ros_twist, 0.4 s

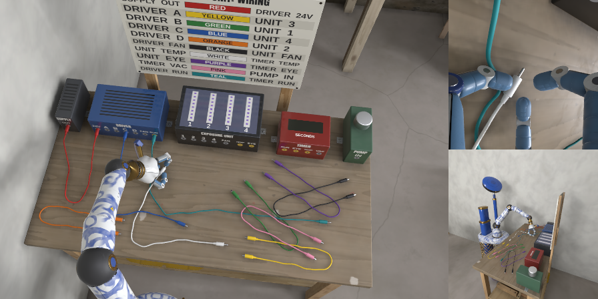R 626 80 20, 42 -39 -82, -28 -91 29, 27, tips 0 -22 132, 19 10 132, -18 11 132. Base. Camera 62 -194 1478, 41 5 -91, 12 -99 0

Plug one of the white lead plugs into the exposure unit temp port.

twist: {linear: {x: 0.014, y: -0.010, z: -0.032}, angular: {x: -0.02, y: 0.01, z: -0.08}}
gripper: {position: 0.017}
thumb: {thumb_x: 0.000, thumb_y: 0.013, thumb_z: 0.000}
index: {index_x: -0.010, index_y: -0.005, index_z: 0.000}
middle: {middle_x: 0.010, middle_y: -0.005, middle_z: 0.000}
cmd_vel: {linear: {x: 0.000, y: 0.000}, angular: {z: 0.000}}
